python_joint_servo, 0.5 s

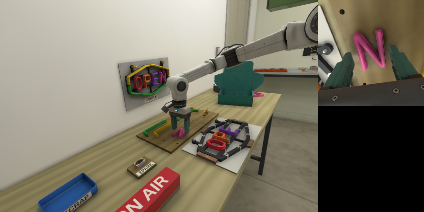R joints 34 78 -105 90 -103 75 -30, 785 114 34, 0 0 -100, 100 -1 0, 66. Torso joints 511. Base. Camera 391 653 396, 66 -67 -33, -73 -68 -9
arm.servo_j([0.595, 1.355, -1.839, 1.574, -1.793, 1.310, -0.524])
arm.gripper.move(0.066)
torso.move(0.511)
base.move(0.000, 0.000, 0.000)

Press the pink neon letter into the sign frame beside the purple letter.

arm.servo_j([0.588, 1.328, -1.859, 1.542, -1.811, 1.285, -0.537])
arm.gripper.move(0.026)
